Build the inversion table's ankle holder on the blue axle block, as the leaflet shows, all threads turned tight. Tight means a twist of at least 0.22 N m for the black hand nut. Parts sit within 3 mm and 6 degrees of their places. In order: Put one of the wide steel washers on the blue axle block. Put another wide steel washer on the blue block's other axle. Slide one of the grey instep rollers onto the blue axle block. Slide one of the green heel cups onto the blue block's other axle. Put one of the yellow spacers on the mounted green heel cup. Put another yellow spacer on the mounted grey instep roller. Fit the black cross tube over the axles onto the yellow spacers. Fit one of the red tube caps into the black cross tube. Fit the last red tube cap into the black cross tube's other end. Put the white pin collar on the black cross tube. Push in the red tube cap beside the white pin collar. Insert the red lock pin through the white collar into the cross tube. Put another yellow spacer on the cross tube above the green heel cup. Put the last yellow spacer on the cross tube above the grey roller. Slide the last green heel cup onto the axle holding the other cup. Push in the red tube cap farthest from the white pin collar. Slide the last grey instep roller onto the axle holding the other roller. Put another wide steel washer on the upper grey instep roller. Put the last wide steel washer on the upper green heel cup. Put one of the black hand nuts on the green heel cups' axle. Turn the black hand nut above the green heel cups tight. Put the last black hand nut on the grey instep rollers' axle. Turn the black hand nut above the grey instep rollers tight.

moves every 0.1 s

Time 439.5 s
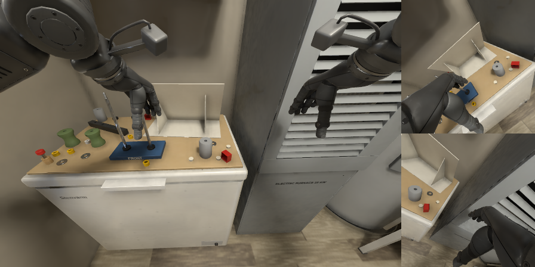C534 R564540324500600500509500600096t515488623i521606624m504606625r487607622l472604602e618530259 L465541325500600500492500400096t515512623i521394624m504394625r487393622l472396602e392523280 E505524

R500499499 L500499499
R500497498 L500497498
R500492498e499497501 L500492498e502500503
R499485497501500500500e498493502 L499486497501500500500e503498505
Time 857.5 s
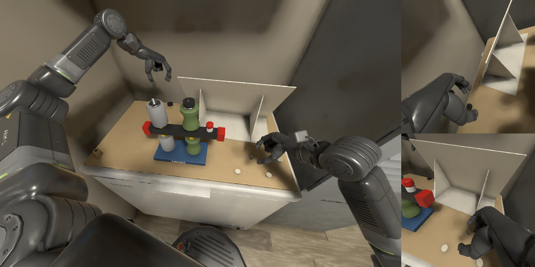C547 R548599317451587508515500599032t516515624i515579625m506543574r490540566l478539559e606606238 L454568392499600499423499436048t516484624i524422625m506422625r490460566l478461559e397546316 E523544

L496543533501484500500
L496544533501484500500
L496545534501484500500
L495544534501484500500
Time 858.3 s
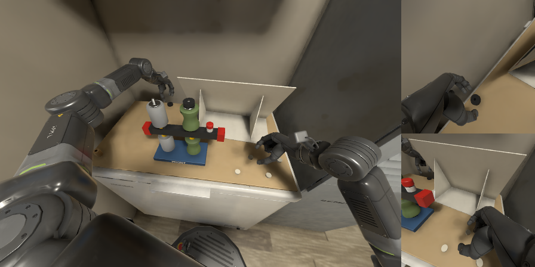C547 R548600317451587508515500599032t516515624i515579625m506543574r490540566l478539559e606606238 L448606420500600499460499408048t516484624i524422625m506422625r490460566l478461559e410557325 E523544

L498528522501489500500
L500517514501493500500
hold
L501501500
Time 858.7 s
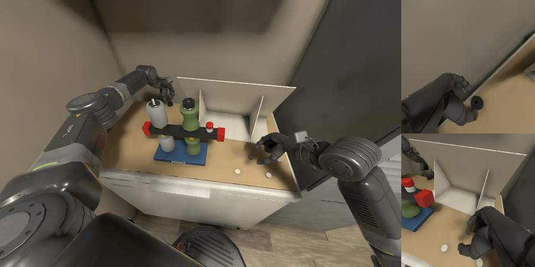C547 R548600317451587508515500599032t516515624i515579625m506543574r490540566l478539559e606606237 L448613426500600500468500405048t516484624i524422625m506422625r490460566l478461559e418560328 E523544

Le501496502
hold
hold
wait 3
L501497499
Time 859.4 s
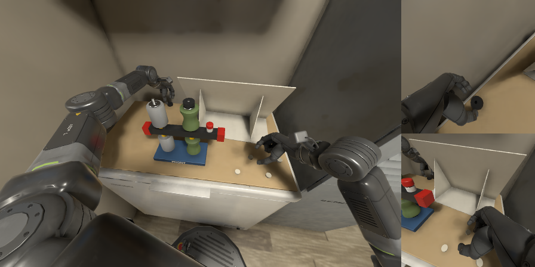C547 R548600317451587508515500599032t516515624i515579625m506543574r490540566l478539559e606606238 L448613426500600500468500405048t516484624i524422625m506422625r490460566l478461559e418559328 E523544

hold
L501497498
L501498498
hold
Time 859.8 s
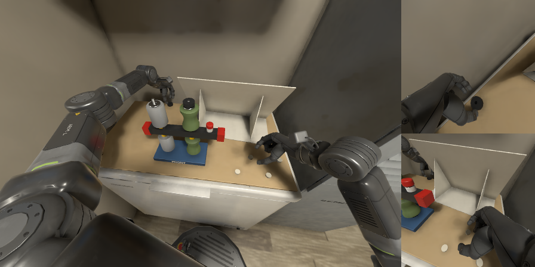C547 R548600317451587508515500599032t516515624i515579625m506543574r490540566l478539559e606606238 L448613426500600500468500405048t516484624i524422625m506422625r490460566l478461559e418559328 E523544

hold
L501503497
L501510494
L500515494
L501515496
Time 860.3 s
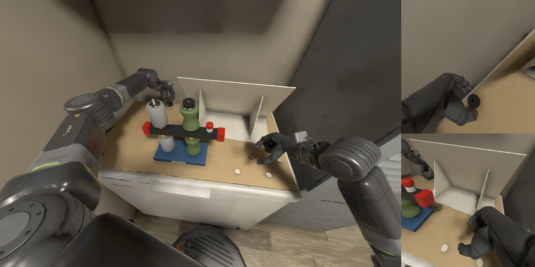C547 R548600317451587508515500599032t516515624i515579625m506543574r490540566l478539559e606606238 L448616425500600500468500405048t516484624i524422625m506422625r490460566l478461559e417561328 E523544

L501510498
L501503499
hold
hold
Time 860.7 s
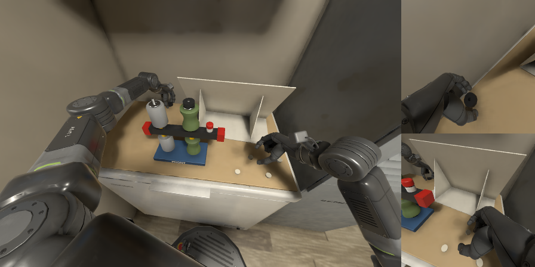C547 R548600317451587508515500599032t516515624i515579625m506543574r490540566l478539559e606606238 L448620424500600500468500405048t516484624i524422625m506422625r490460566l478461559e417562327 E523544

Lt499499500i499501500m500501500
Lt499493500i499507500m500507500
Lt500488500i500512500m500512500
Lt500498500i500501500m500501500
Lt500501500i500501500m500501500
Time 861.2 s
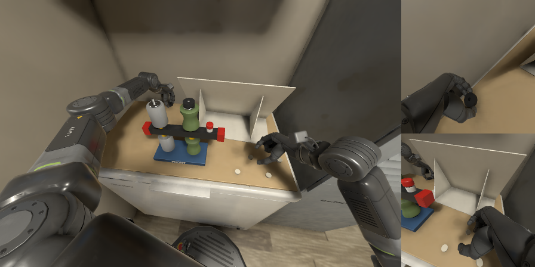C547 R548600317451587508515500599032t516515624i515579625m506543574r490540566l478539559e606606238 L448620424500600500468500405032t515477624i524430626m506430625r490460566l478461559e417562327 E523544

Lt500497499i500503499m500503499
Lt501489498i499508499m500508498r500500498l500500498
Lt500501500i500501500m500501500r500500499l501500500
Lt500498500i500501500m500501500r500500501
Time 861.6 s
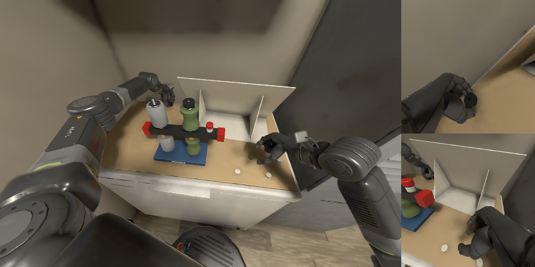C547 R548600317451587508515500599032t516515624i515579625m506543574r490540566l478539559e606606238 L448620424500600500468500405031t515477624i524431625m506431625r490460565l479461558e417562327 E523544

Lt501491498i500504499m500503499r500500499l500500499
Lt501483496i499507498m500507498r500500497l500500497
Li499508498
Lt501484496i499509498m500508497r500500497l501499497
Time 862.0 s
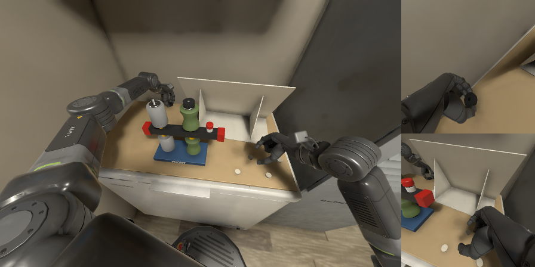C547 R548600317451587508515500599032t516515624i515579625m506543574r490540566l478539559e606606238 L448620424500600500468500405029t515475624i524431625m506432625r490460563l479461557e417562327 E523544

Lr500500497
Ll501499498
Lm499507498r500500497l500500498
L500494499
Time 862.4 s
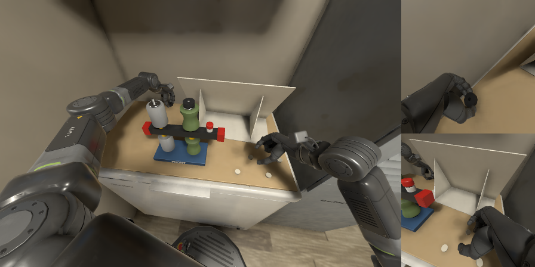C547 R548600317451587508515500599032t516515624i515579625m506543574r490540566l478539559e606606238 L448620424500600500468500405029t515475624i524431625m507432625r490460560l479460554e417562327 E523544

L500488499r500499497l500500498
L501479498
L501471498
L500470499r499499499l500499499
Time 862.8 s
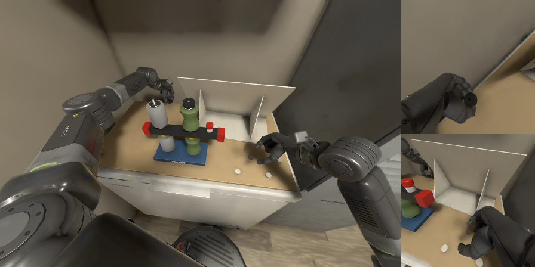C547 R548600317451587508515500599032t516515624i515579625m506543574r490540566l478539559e606606237 L448614424500600500468500405029t515475624i524431625m506432625r490459557l479460552e416559327 E523544

L500476499
L500485498
L501492499r500498499l500499499
hold
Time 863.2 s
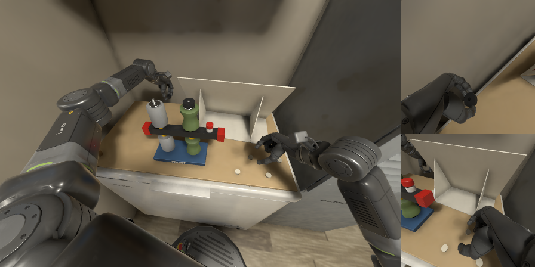C547 R548600317451587508515500599032t516515624i515579625m506543574r490540566l478539559e606606238 L448606425500600500468500405029t515475624i524431625m506432625r490458556l478459551e416557327 E523544

hold
hold
B498496507
B493488522
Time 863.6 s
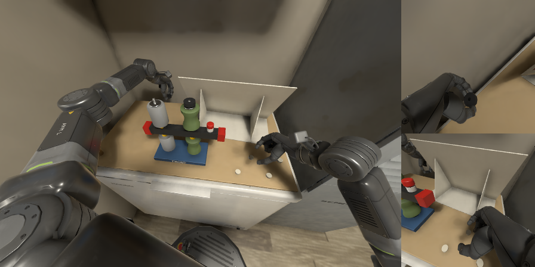C547 R548600317451587508515500599032t516515624i515579625m506543574r490540566l478539559e607606237 L448606424500600500468500405029t515475624i524431625m506432625r490457556l478458550e416557327 E523544

L500497497 B487477540
B483468554
B481464560
B481464559
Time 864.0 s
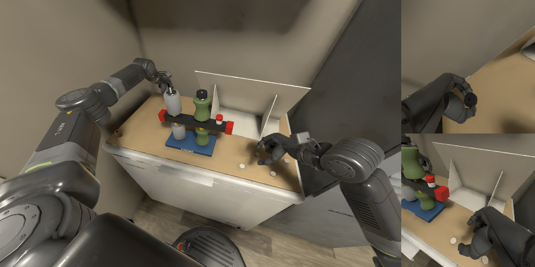C547 R549599316451587508515499599032t516515624i515579625m506543574r490540566l478539559e606606237 L448605424500600500468500405029t515475624i524431625m506432625r490457556l478458550e417557331 E523544

B484470550
B489479536
B495490518
hold
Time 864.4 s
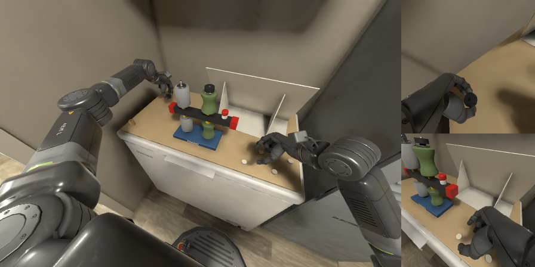C547 R548600317450586508515499599032t516515624i515579625m506543574r490540566l478539559e605606239 L448605425500600500468500405029t515475624i524431625m506432625r490457556l478458550e415557329 E523544

hold
hold
hold
hold
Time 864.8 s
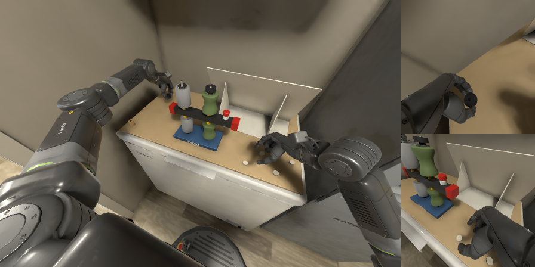C547 R548600317451587508515500599032t516515624i515579625m506543574r490540566l478539559e607606237 L448606424500600500468500405029t515475624i524431625m506432625r490457556l478458550e416557327 E523544

hold
hold
hold
hold
